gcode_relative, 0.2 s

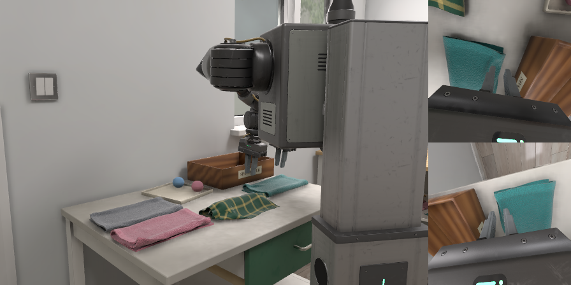R 682 -84 77, 13 8 -99, -82 -55 -15, 18. L 573 78 77, 10 6 -99, 82 56 11, 20. Base. Camera -784 442 410, 98 -16 -15, -16 -99 0

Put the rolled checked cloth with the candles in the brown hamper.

T1 G91 G1 X-3.3 Y-2.3 Z6.8 A0.6 B-0.7 C0.0 S18.1
T2 G91 G1 X-2.8 Y-2.1 Z7.1 A0.4 B-1.1 C0.0 S20.0
